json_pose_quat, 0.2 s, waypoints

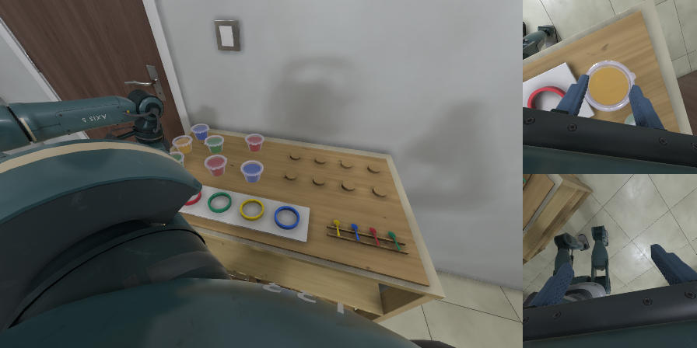R 281 -265 337, 0 0 -100, 0 -100 0, 110. L 145 575 77, -27 4 -96, 13 99 0, 58. Base. Head 45 43. Camera 88 59 462, 52 52 -68, 71 -71 0
{"right": {"position": [0.281, -0.265, 0.337], "rotation": [0.000, -1.000, 0.000, 0.000], "gripper": 0.110}, "left": {"position": [0.145, 0.575, 0.077], "rotation": [0.138, -0.062, -0.988, -0.011], "gripper": 0.058}, "base": [0.000, 0.000, 0.000], "head": [0.786, 0.752]}

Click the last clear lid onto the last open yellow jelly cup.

{"left": {"position": [0.139, 0.576, 0.058]}, "base": [0.000, 0.000, 0.001]}
